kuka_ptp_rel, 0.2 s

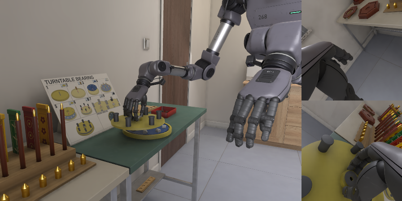R joints 7 19 92 33 -64 -23, 514 -354 103, 0 -1 -100, 93 36 0, 33, tips 14 25 124, 23 72 125, 5 74 126, -13 67 122, -32 68 109. L joints 23 -11 88 -11 -74 0, 603 194 204, 0 0 -100, -100 0 0, 96, tips 15 12 123, 26 -105 124, 5 -106 125, -16 -106 122, -40 -102 103. Torso joints 573. Base. Camera 1047 420 360, -60 -78 -19, -79 61 1

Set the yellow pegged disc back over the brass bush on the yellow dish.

R: PTP_REL {A1 -6.64, A2 7.01, A3 4.96, A4 7.22, A5 2.19, A6 -0.03}
R: GRIP(18.4)
L: PTP_REL {A1 0.05, A2 -0.01, A3 -0.07, A4 -0.01, A5 0.03, A6 0.02}
